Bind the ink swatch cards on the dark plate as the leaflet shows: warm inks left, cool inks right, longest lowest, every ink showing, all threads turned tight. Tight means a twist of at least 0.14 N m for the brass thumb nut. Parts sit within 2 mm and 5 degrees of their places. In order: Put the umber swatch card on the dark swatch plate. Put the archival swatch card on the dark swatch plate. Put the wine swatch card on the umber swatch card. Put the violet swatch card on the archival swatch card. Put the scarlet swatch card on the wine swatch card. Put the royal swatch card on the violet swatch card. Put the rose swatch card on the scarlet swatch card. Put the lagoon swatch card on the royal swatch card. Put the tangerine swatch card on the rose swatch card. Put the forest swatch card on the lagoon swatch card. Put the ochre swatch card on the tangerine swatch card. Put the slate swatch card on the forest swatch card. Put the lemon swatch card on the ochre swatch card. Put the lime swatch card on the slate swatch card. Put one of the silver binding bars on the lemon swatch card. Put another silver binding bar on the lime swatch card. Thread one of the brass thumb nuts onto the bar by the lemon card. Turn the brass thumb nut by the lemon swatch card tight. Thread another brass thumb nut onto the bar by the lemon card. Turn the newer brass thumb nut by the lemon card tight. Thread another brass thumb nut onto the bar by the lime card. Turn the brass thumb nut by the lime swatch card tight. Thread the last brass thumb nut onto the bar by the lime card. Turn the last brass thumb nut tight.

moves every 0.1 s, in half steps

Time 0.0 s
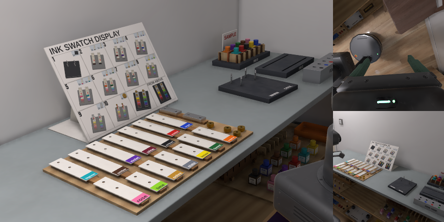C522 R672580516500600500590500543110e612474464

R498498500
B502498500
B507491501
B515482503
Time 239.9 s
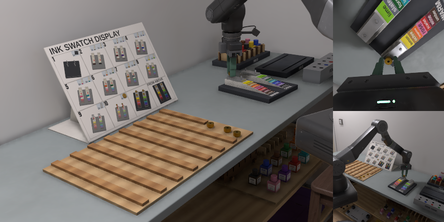C522 R556635652500600500525500403027e576515586

R500498500500390500500
R500498500500390500500
R500498498500388500500
R502498498500388500500
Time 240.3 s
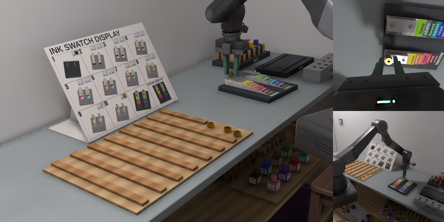C522 R556635652500600500588500453027e576515586

R502498498500388500500
R500498498500388500500
R500498498500390500500
R500498498500390500500
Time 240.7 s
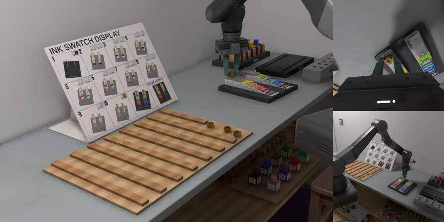C522 R556635652500600500597500524027e576514586

R500498498500388500500
R500498500500388500500
R500498500500388500500
R500498498500388500500
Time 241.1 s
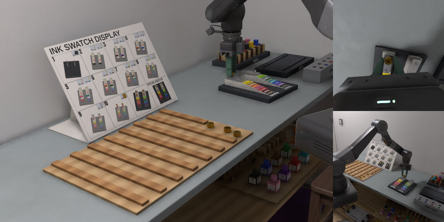C522 R556635652500600500547500588027e576515586

R500498498500390500500
R500496498500390500500
R502498498500388500500
R500498498502388500500
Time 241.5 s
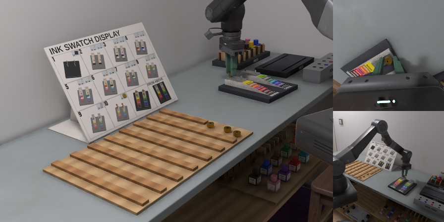C522 R556635652500600500457500590027e576514586

R500498498502388500500
R500498498500388500500
R502498500500390500500
R500498500500390500500
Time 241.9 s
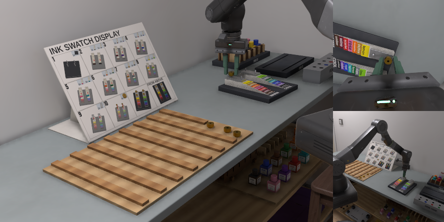C522 R556635652500600500404500529027e576514586

R500498498500388500500
R500498498500414500500
R500498498500458500500
hold
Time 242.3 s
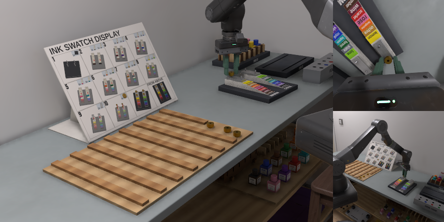C522 R556635652500600500404500471027e576514586

hold
hold
R502498498500500500473
hold
hold
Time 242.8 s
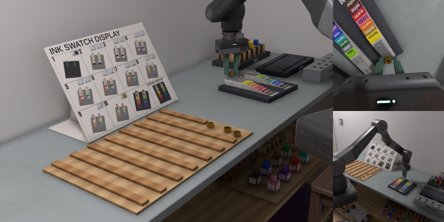C522 R556634652500600500405500469021e576514586

hold
hold
hold
R500498500500524500500
R500498500500566500500
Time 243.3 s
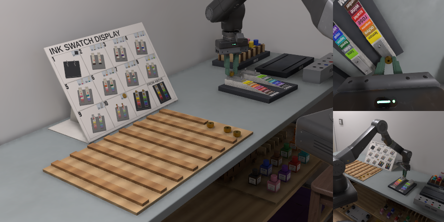C522 R556634652500600500404500471020e576514586

R500498498502594500500
R500500498502602500500
R498500498500604500500
R498500500500604502500
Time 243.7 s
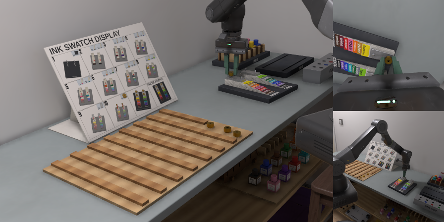C522 R556634652500600500412500547020e576514586

R498500500500604502500
R498500500500604500500
R498500500500604500500
R498500500500604500500
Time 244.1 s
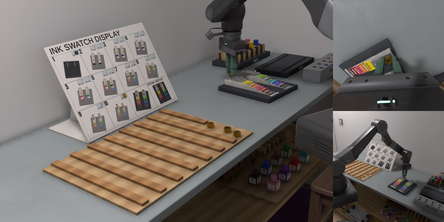C522 R556635652500600500461500592020e576514586

R498500500500604500500
R498500500500604500500
R498500500500604500500
R498500500502604500500
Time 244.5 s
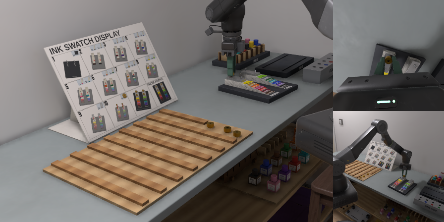C522 R556635652500600500546500589020e576514586

R498500500502604502500
R498500500502604502500
R498500500500604500500
R498500500500604500500
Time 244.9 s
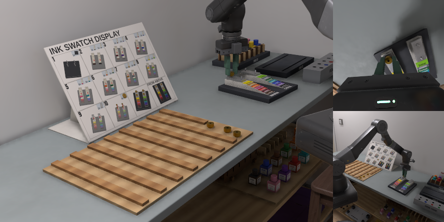C522 R556635652500600500592500540020e576514586

R498500500502604500500
R500500500502604500500
R500500500502604500500
R500500500500604500500
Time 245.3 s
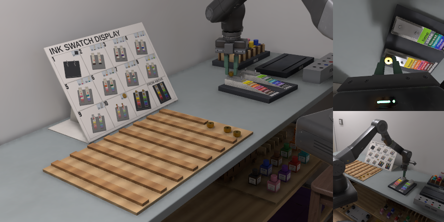C522 R556635652500600500593500464020e576514586

R500500500500604500500
R500500500502604500500
R500500500502604500500
R500500500500604500500
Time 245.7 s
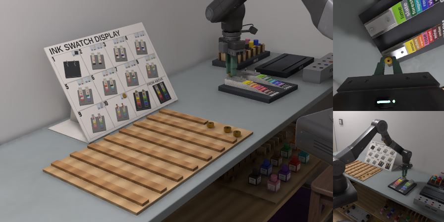C522 R556635652500600500532500405020e576514586

R500500500500604500500
R500500500500604500500
R500500500500604500500
R500500500500604500500
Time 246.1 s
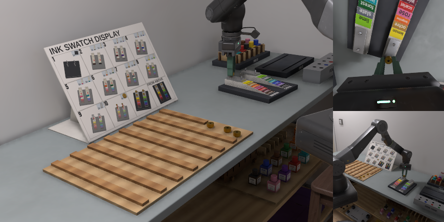C522 R556635652500600500456500410020e576514586

R500500500500580500510
R500500500500540500507
hold
hold
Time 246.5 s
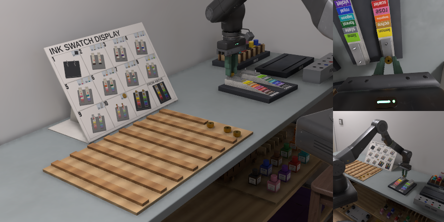C522 R556635652500600500426500432022e576515586

hold
hold
R500498498502476500500
R500498498502434500500
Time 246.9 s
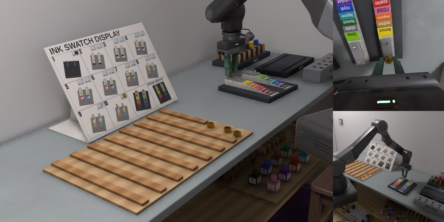C522 R556635653500600500428500430027e576515586

R500498498500406500500
R502498498500398500500
R502498498500396500500
R500498498500396500500
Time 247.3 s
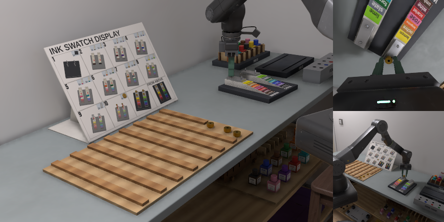C522 R556635652500600500498500400027e576514586

R500498498500396500500
R500500498500396500500
R500500498500396500500
R500498498500396500500
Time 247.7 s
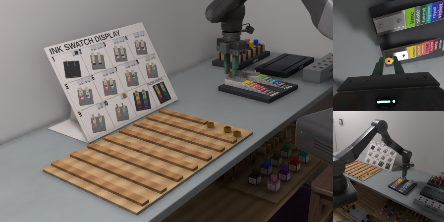C522 R556635652500600500569500427027e576514586

R500498498500396500500
R502498498500396500500
R502498498500396500500
R500498498500396500500
